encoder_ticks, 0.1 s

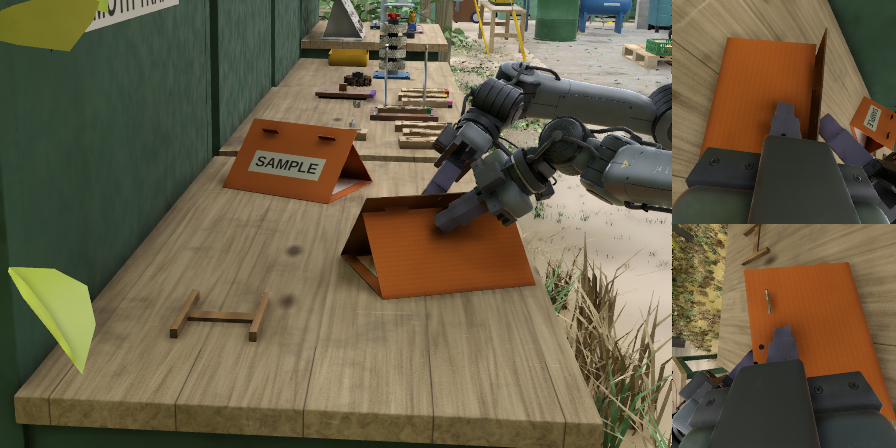R joints 0 18 4 104 -62 -31 73, 510 -177 109, 57 56 -60, 19 -80 -57, 0. L joints 31 8 -82 90 35 -59 81, 496 -115 90, 76 -24 -60, 20 -80 57, 0. Torso joints 485. Base. Camera 724 1222 489, -5 -96 -29, -100 4 2
2046,2248,2098,3230,1341,1698,2874,0,2396,2144,1116,3073,2444,1373,2966,0,485,0,0,2048

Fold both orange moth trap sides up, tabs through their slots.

2043,2245,2095,3231,1346,1696,2869,0,2396,2144,1116,3073,2443,1374,2966,0,485,0,0,2048
